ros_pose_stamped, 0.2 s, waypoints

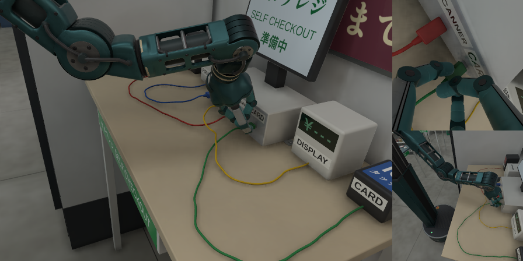R 611 -224 52, 50 -13 -85, 27 -91 30, 18, tips 0 -15 150, -18 -11 128, -14 8 150. Base. Camera 97 -677 426, 53 67 -51, 80 -60 5
pose: {position: {x: 0.6108, y: -0.2241, z: 0.0518}, orientation: {x: 0.947, y: 0.174, z: 0.244, w: 0.115}}
gripper: {position: 0.0185}
thumb: {thumb_x: 0.0000, thumb_y: -0.0148, thumb_z: 0.1503}
index: {index_x: -0.0185, index_y: -0.0107, index_z: 0.1276}
middle: {middle_x: -0.0143, middle_y: 0.0082, middle_z: 0.1504}
base: {forward: 0.0000, left: 0.0000, turn_left: 0.000}

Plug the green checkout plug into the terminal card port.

pose: {position: {x: 0.6219, y: -0.2250, z: 0.0507}, orientation: {x: 0.946, y: 0.172, z: 0.252, w: 0.111}}
gripper: {position: 0.0302}
thumb: {thumb_x: 0.0000, thumb_y: 0.0190, thumb_z: 0.1255}
index: {index_x: -0.0184, index_y: -0.0106, index_z: 0.1287}
middle: {middle_x: 0.0265, middle_y: -0.0156, middle_z: 0.1100}
base: {forward: 0.0002, left: 0.0000, turn_left: 0.000}
